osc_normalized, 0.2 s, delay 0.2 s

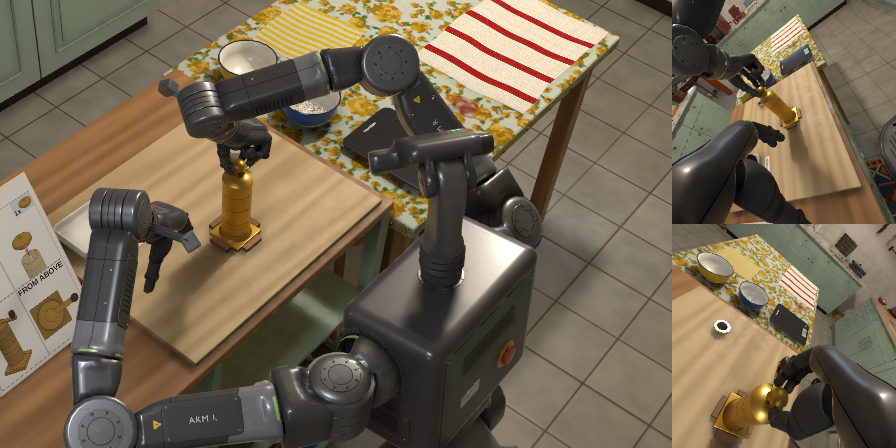R 509 -103 201, 0 0 -100, -5 -100 0, 25, tips 15 27 125, 24 67 126, 6 67 126, -10 40 66, -22 40 59. L 419 168 233, 0 0 -100, -26 97 0, 96, tips 15 12 123, 23 -106 124, 6 -106 125, -10 -40 66, -21 -39 60. Base. Camera -418 1008 1571, 37 -58 -72, -78 -61 9

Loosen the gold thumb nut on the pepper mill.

[0.002, -0.001, -0.003, 0.001, -0.002, 0.472, 0.90, 0.001, 0.045, -0.017, -0.005, -0.021, -0.007, 0.000, -0.014, -0.012, 0.000, 0.000, -0.010, 0.000, 0.000, 0.000, 0.000, 0.000, 0.000, 0.000, 0.000, 0.000, -1.00, 0.000, 0.000, 0.000, 0.000, 0.000, 0.000, 0.000, 0.000, 0.000, 0.000, 0.000, 0.000, 0.000, 0.000, 0.000, 0.000, 0.000, 0.000]
